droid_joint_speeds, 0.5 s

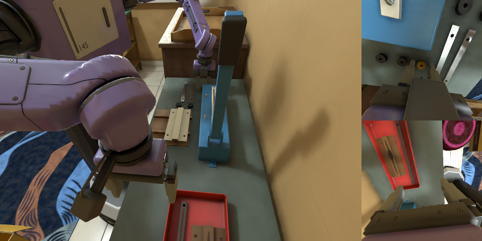R joints 126 64 48 107 -51 -92 -43, 481 -328 196, 0 0 -100, -96 -29 0, 94. L joints 99 72 50 120 -84 -72 -3, 388 307 29, -1 -1 -100, -95 -30 1, 36. Torso joints 771. Base. Camera 624 -451 524, -32 67 -67, 91 40 -4

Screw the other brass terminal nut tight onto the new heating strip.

[0.00, 0.00, 0.00, 0.00, 0.00, 0.00, 0.00, 0.00, -0.03, -0.04, -0.03, -0.01, -0.08, 0.04, 0.05, 0.62, 0.000, 0.000, 0.000, 0.000]
